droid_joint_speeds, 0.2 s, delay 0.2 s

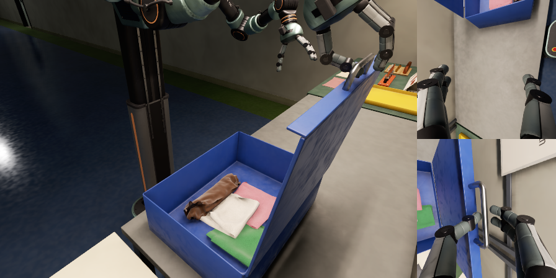R joints 71 2 46 17 -79 -4, 821 -195 1350, 60 25 -76, 79 0 62, 14, tips 0 -17 145, 12 14 147, -12 15 147. L joints 5 45 123 54 -85 22, 499 300 1195, 45 -26 -85, -88 0 -47, 126, tips 0 75 146, 12 -74 147, -12 -74 147. Torso joints 944. Base. Camera 895 -668 1458, -56 63 -54, 75 66 0

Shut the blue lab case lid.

[0.02, -0.01, -0.07, -0.01, 0.05, -0.01, 0.99, 0.000, 0.011, 0.005, 0.000, -0.016, 0.001, 0.000, -0.013, 0.000, 0.00, 0.00, 0.00, 0.00, 0.00, 0.00, 0.00, 0.000, 0.000, 0.000, 0.000, 0.000, 0.000, 0.000, 0.000, 0.000, 0.000, 0.000, 0.000, 0.00]
